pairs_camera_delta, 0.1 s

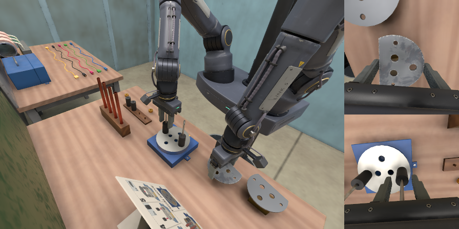R -25 30 655, -5 76 64, -69 -49 53, 41. L 175 189 566, -4 76 64, -85 31 -42, 91. Base. Camera 552, 5 -77 -64

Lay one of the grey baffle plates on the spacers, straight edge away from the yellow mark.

R: position x=+1 y=-31 z=-26 rotation rx=-0.1 ry=+0.0 rz=+0.0 | L: position x=-4 y=-14 z=-16 rotation rx=-0.5 ry=+1.2 rz=+2.0 grip=-10 | base forward=+0 left=+0 turn_left=+0.0
